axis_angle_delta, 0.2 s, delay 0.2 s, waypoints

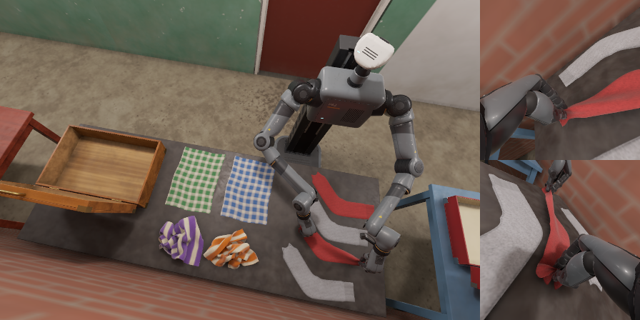R 641 -53 778, 4 3 -100, 84 54 5, 0, tips 16 34 124, 24 50 125, 6 50 126, -13 48 121. L 758 213 823, 0 0 -100, -100 -2 0, 0, tips 16 -39 124, 24 -51 125, 6 -51 125, -13 -48 121. Base. Camera 830 -405 1999, -39 -4 -92, -16 99 3

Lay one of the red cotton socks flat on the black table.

right position: 0.0 -0.1 1.2; rotation: -0.17 0.89 0.41 0.9; thumb: 0.7 4.5 -2.5; index: -0.2 -2.6 -1.4; middle: 0.0 -1.6 -0.9; ring: -0.1 0.1 0.0
left position: 0.1 0.0 -0.1; rotation: 0.02 -0.15 -0.99 0.9; thumb: 0.8 -4.4 -2.5; index: -0.2 2.7 -1.5; middle: 0.0 1.5 -0.9; ring: 0.0 0.0 0.0
base: 0.0 0.0 0.0
